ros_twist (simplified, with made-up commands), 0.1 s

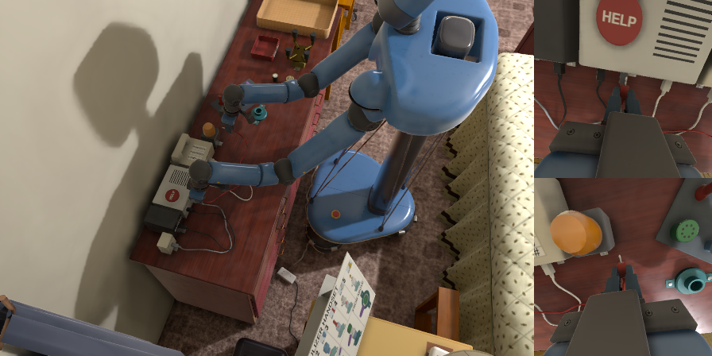R 595 164 72, 17 0 -99, -1 -100 0, 13. L 594 500 69, 18 0 -98, 0 -100 0, 13. Base. Camera 109 1090 1470, 17 -46 -87, -96 -29 -3

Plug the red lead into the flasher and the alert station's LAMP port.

right_twist: {linear: {x: 0.006, y: 0.076, z: -0.035}, angular: {x: 0.02, y: -0.08, z: 0.09}}
right_gripper: {position: 0.000}
left_twist: {linear: {x: 0.007, y: -0.073, z: -0.044}, angular: {x: 0.00, y: 0.00, z: 0.00}}
left_gripper: {position: 0.000}
cmd_vel: {linear: {x: 0.000, y: 0.000}, angular: {z: 0.00}}
